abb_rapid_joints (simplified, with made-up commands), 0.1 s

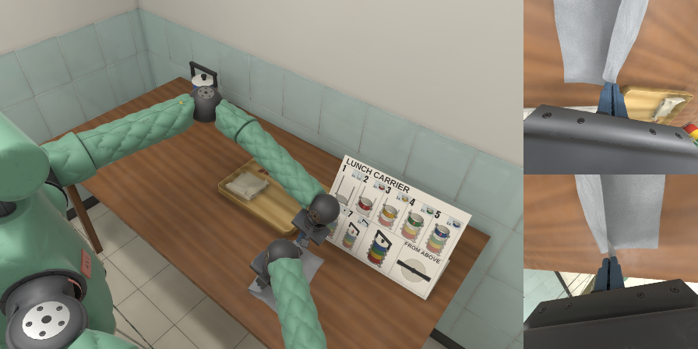R joints 79 54 -91 126 90 -71 45, 578 -136 868, -12 30 -95, 40 -86 -32, 2. L joints 94 14 -107 89 95 -93 -82, 762 -49 869, -12 31 -94, -40 85 33, 2. Torso joints 638. Base. Camera 275 -745 1931, 33 66 -68, 89 -45 -1
T_ROB_R: MoveAbsJ [78.7,54.2,-91.3,126.4,90.2,-71.1,45.4], v10, fine, tool0;
T_ROB_R: g_MoveTo 1.8;
T_ROB_L: MoveAbsJ [93.8,14.0,-107.3,88.5,95.5,-92.6,-81.7], v10, fine, tool0;
T_ROB_L: g_MoveTo 1.6;
Set_torso [637.5];
Set_base [0.0,0.0,0.0];

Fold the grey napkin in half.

T_ROB_R: MoveAbsJ [76.7,56.2,-90.5,124.8,92.7,-68.5,40.6], v100, fine, tool0;
T_ROB_R: g_MoveTo 3.9;
T_ROB_L: MoveAbsJ [93.2,11.1,-108.2,84.8,96.0,-95.1,-82.5], v150, fine, tool0;
T_ROB_L: g_MoveTo 3.6;
